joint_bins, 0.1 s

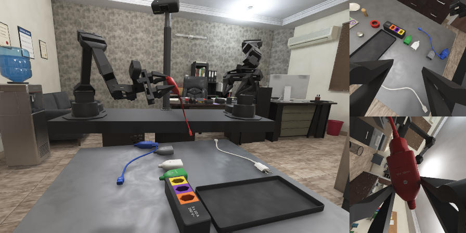R joints 37 27 107 121 78 -95, 366 -30 305, -10 97 21, -68 -22 70, 42. L joints 28 -3 115 35 37 123, 408 201 267, 32 -57 -76, -88 -46 -3, 52. Camera 994 -90 296, -97 13 -20, 12 99 3

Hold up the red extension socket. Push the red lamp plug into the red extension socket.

127 121 121 108 104 172 125 121 128 131 129 123 129 202
